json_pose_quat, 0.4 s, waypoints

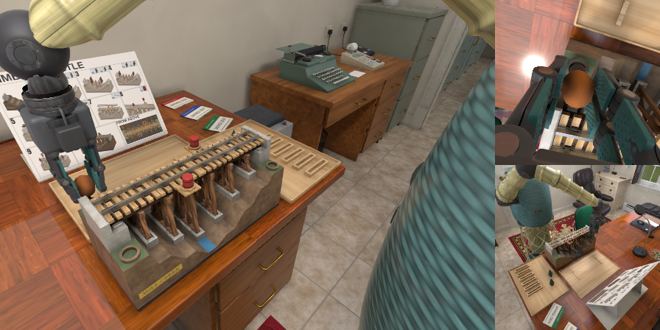R 592 329 194, 0 0 -100, 18 -98 0, 31. Base. Camera 111 330 525, 64 -50 -58, -59 -81 4
{"arm": {"position": [0.592, 0.329, 0.194], "rotation": [0.001, 0.996, 0.088, 0.002], "gripper": 0.031}, "base": [0.000, 0.000, 0.000]}

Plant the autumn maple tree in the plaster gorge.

{"arm": {"position": [0.592, 0.329, 0.190], "rotation": [0.000, 0.996, 0.092, -0.001], "gripper": 0.025}, "base": [0.000, 0.000, 0.001]}
